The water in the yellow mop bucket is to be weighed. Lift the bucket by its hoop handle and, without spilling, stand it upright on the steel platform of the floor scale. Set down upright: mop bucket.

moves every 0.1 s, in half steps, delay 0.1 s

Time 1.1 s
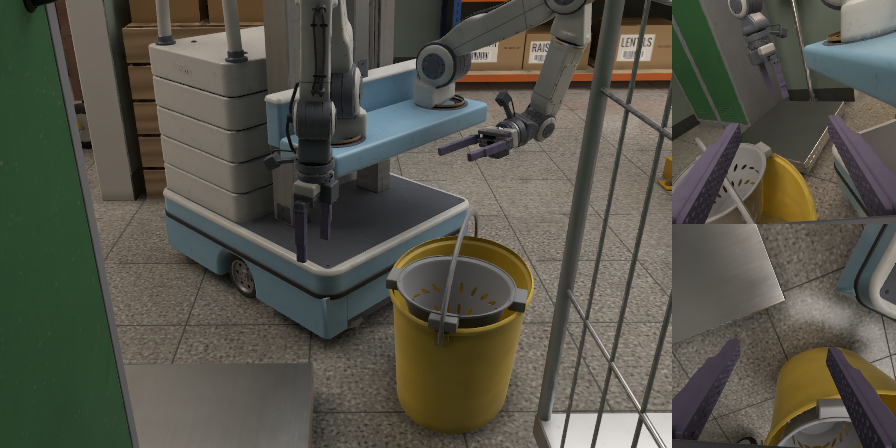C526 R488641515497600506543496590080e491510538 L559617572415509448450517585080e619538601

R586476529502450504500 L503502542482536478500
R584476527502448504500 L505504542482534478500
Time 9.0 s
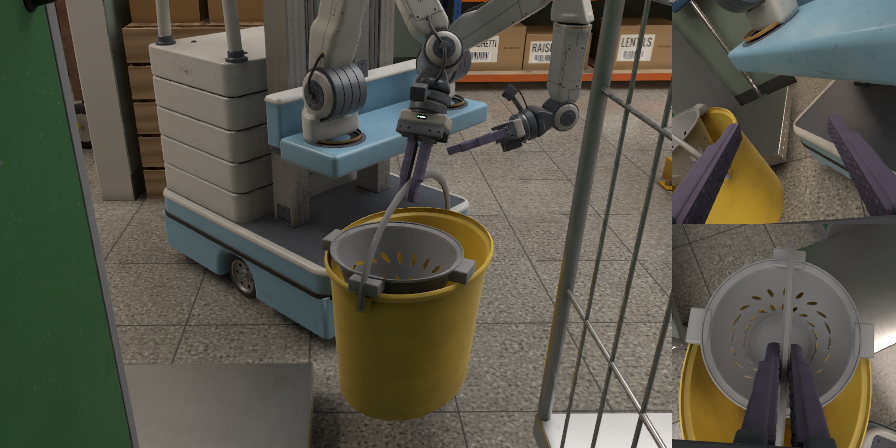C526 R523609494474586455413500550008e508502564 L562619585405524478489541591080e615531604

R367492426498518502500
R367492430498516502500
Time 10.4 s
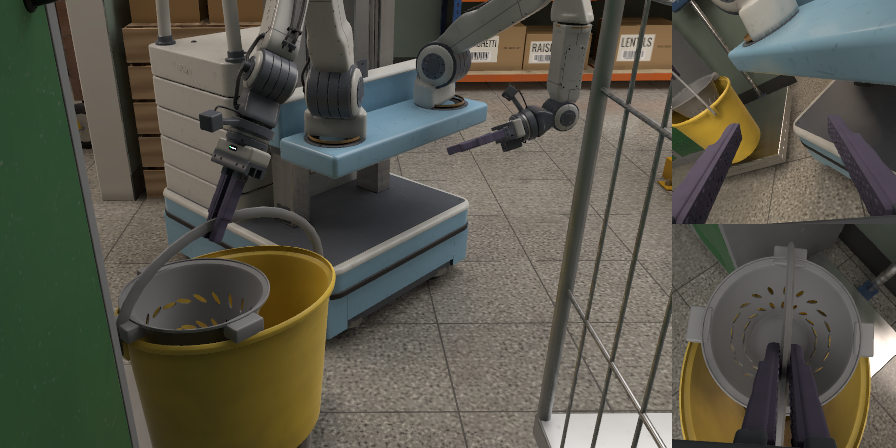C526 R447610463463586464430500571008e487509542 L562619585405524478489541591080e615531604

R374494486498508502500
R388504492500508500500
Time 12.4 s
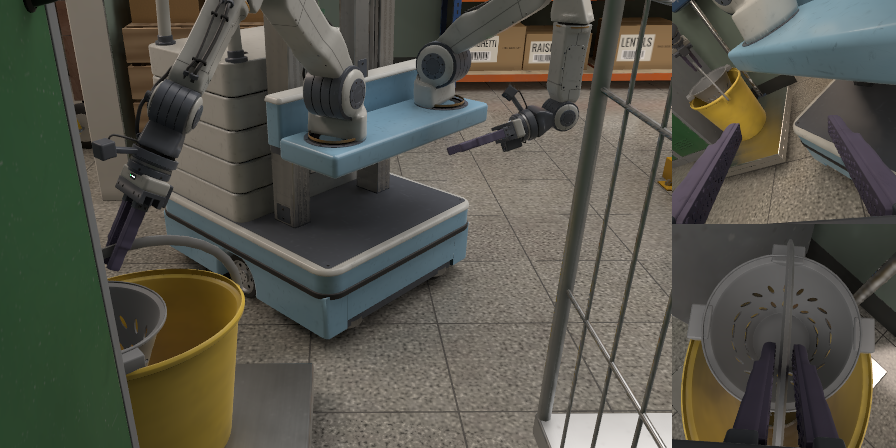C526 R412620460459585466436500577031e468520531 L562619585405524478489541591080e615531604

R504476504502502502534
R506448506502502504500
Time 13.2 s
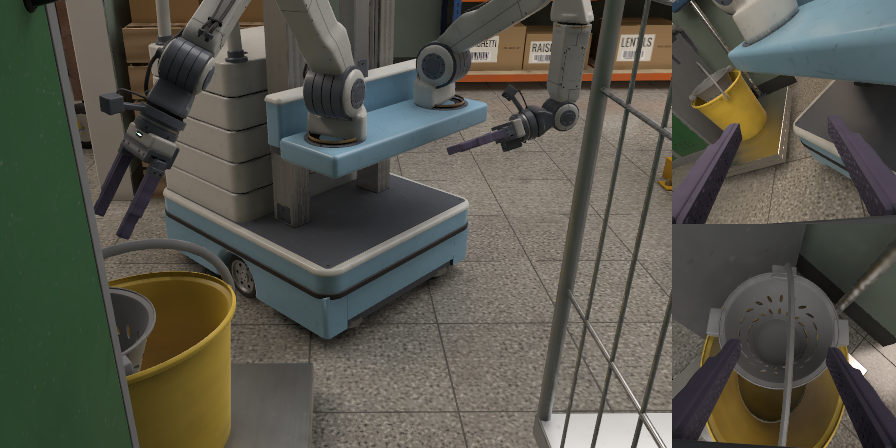C526 R414601462453582467438496578080e475513538 L561619585405524478489541591080e615531604

hold
hold
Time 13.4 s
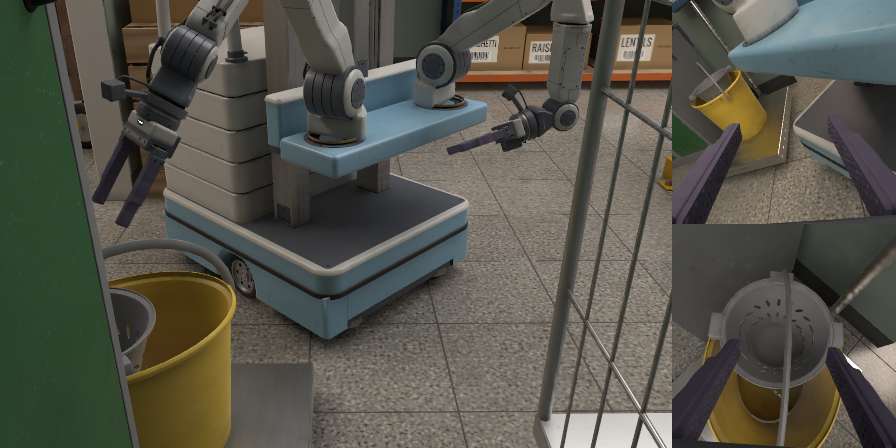C526 R414597462452581467439495579080e476512540 L561619585405524478489541591080e615531604

hold
hold
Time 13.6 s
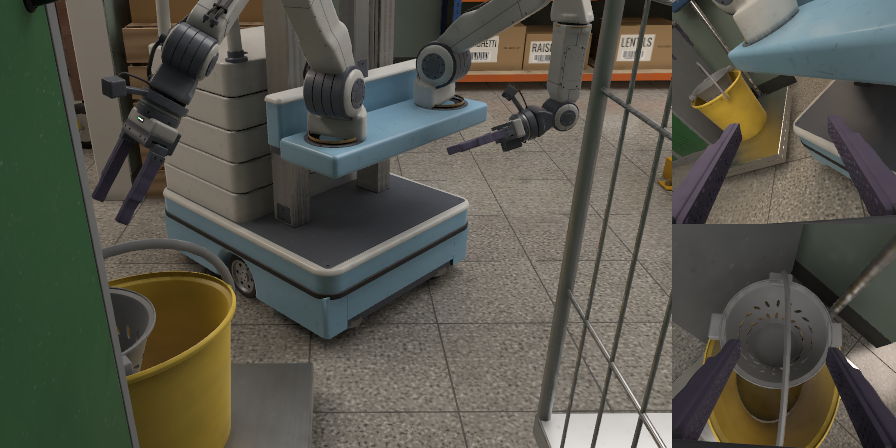C526 R414597462451581468439495579080e477512540 L561619585405524478489541591080e615531604

hold
hold
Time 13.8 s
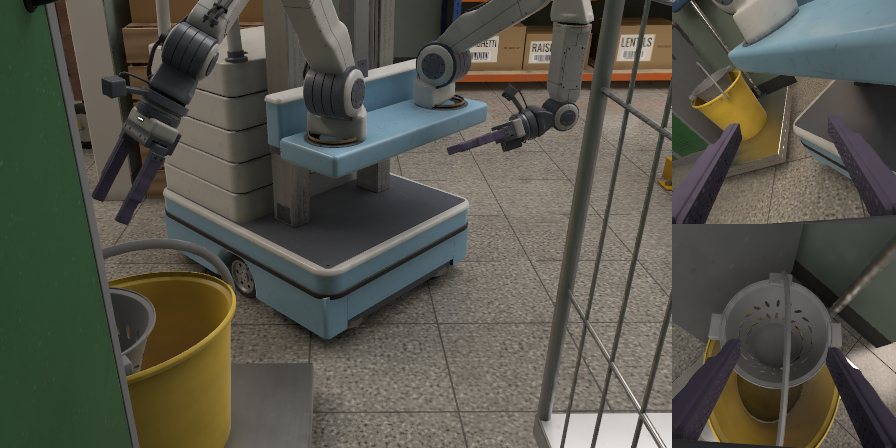C526 R414597462451581468439495579080e477512540 L562619585405524478489541591080e615531604

hold
hold
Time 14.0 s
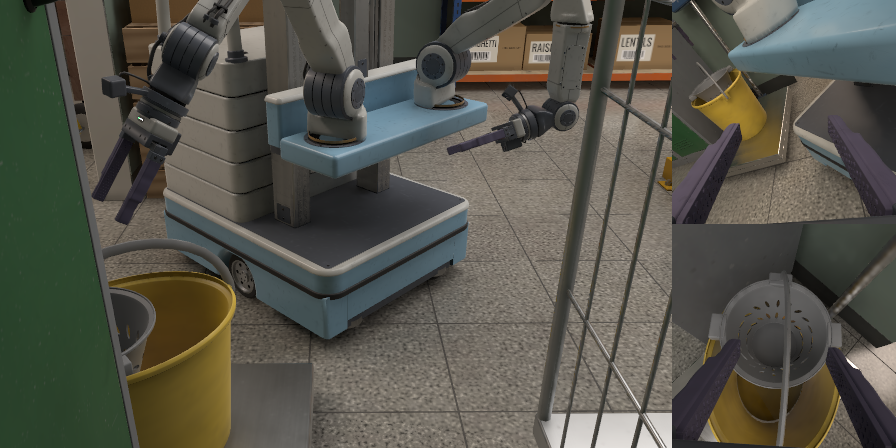C526 R414597462451581468439495579080e477512540 L562619585405524478489541591080e615531604

hold
hold
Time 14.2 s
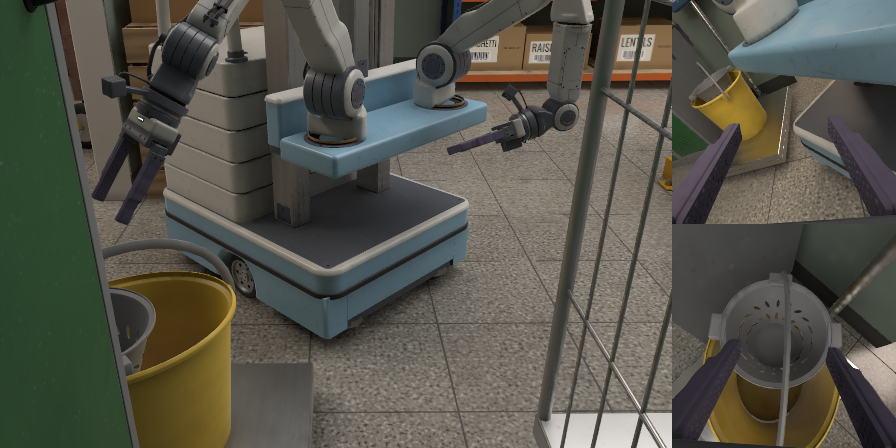C526 R414597462451581468439495579080e477512540 L562619585405524478489541591080e615531604

hold
hold
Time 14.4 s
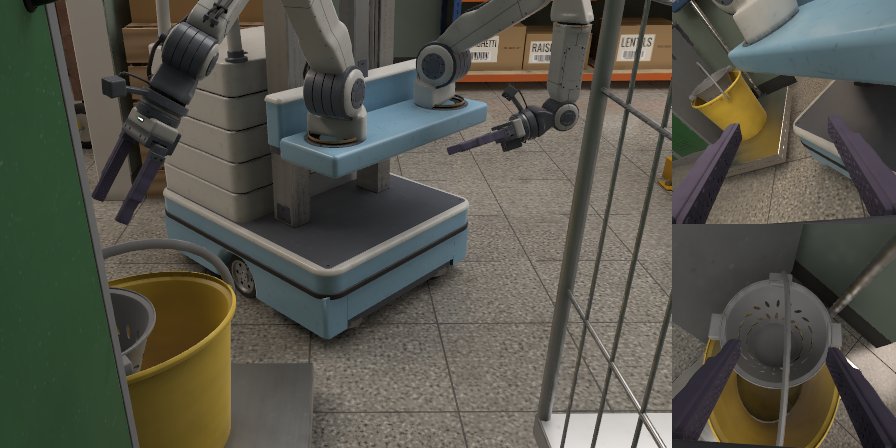C526 R414597462451581468439495579080e477512540 L562619585405524478489541591080e615531604

hold
hold
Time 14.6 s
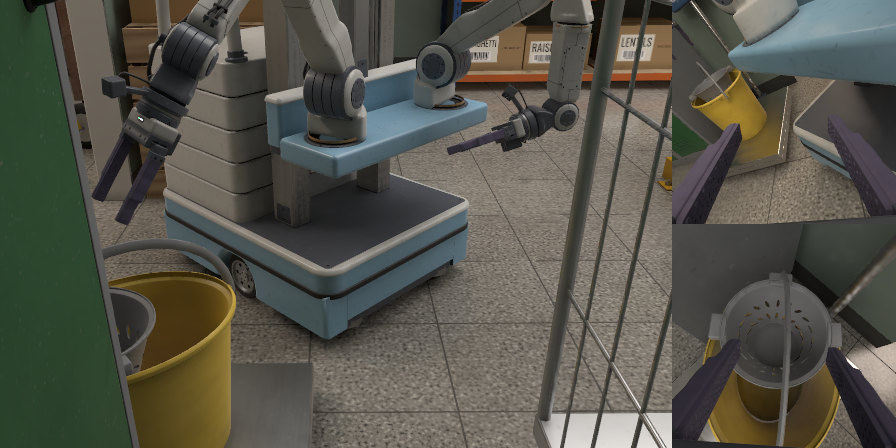C526 R414597462451581468439495579080e477512540 L562619585405524478489541591080e615531604

hold
hold
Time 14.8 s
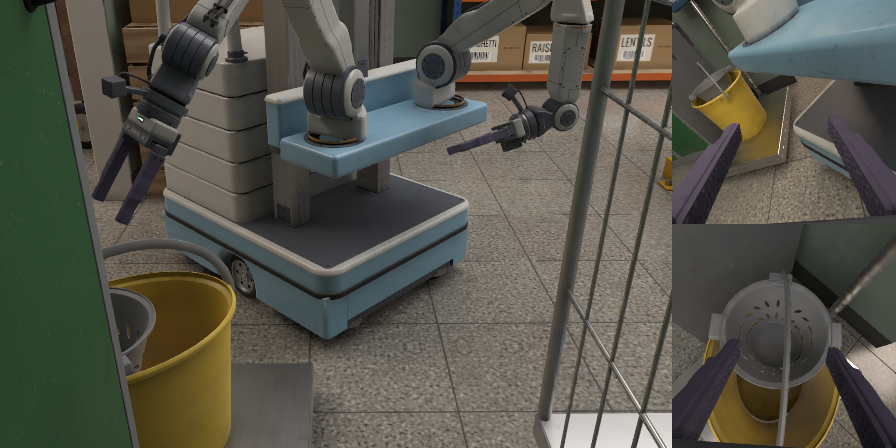C526 R414597462451581468439495579080e477512540 L562619585405524478489541591080e615531604

hold
hold
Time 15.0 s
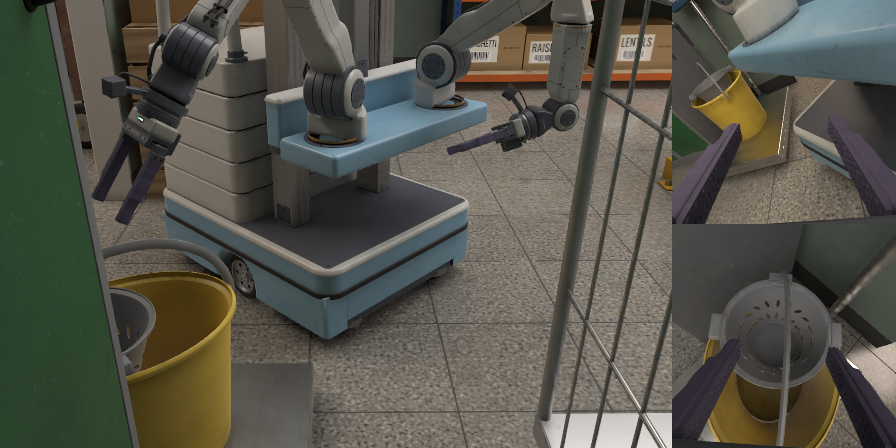C526 R414597462451581468439495579080e477512540 L562619585405524478489541591080e615531604

done
